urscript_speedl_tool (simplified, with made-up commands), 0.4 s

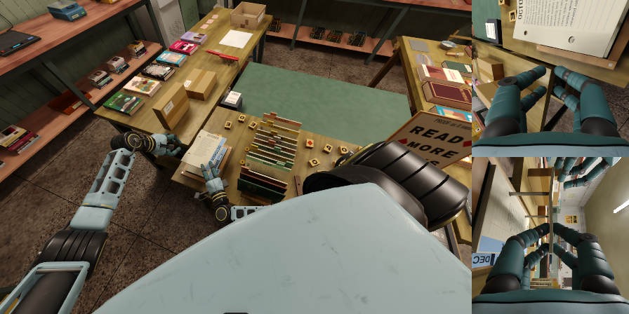R -127 623 311, -40 1 91, -1 -100 1, 0, tips 18 -5 130, 19 8 131, -19 8 130, -19 -6 131. L -274 590 402, 33 80 51, -14 57 -81, 11, tips 19 13 131, 19 -14 131, -19 -14 131, -19 14 131. Base. Head -30 60. Camera 739, 0 87 50, 100 0 0

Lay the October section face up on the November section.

right: speedl(in_tool([0.002, -0.011, 0.000, 0.05, 0.00, -0.01]), a=5)
right: rq_move(255)
right: set_thumb([0.000, 0.000, 0.000])
right: set_index([0.000, 0.000, 0.000])
right: set_middle([0.000, 0.000, 0.000])
right: set_ring([0.000, 0.000, 0.000])
left: speedl(in_tool([0.000, 0.000, 0.000, 0.00, 0.00, 0.00]), a=5)
left: rq_move(229)
left: set_thumb([0.000, 0.000, 0.000])
left: set_index([0.000, 0.000, 0.000])
left: set_middle([0.000, 0.000, 0.000])
left: set_ring([0.000, 0.000, 0.000])
set_base([0.000, 0.000, 0.000])
set_head([0.00, 0.00])
